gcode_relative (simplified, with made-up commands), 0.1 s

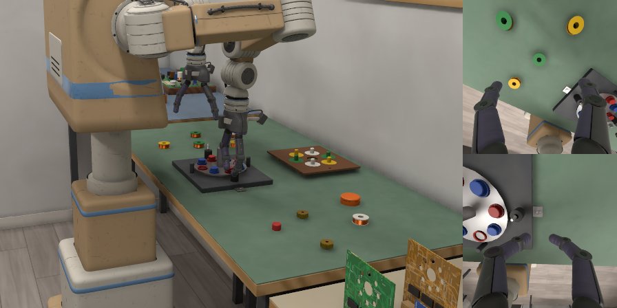R 271 -132 67, -6 1 -100, 0 -100 -1, 30, tips 0 -24 146, 0 23 147. L 322 259 117, 0 0 -100, 57 -82 0, 126, tips 0 75 146, 0 -74 146. Base. Camera -310 -1436 543, 39 87 -30, 92 -40 3

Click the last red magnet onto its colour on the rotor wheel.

T1 G91 G1 X0.4 Y-23.8 Z-0.2 A0.0 B1.0 C0.0 S30.7
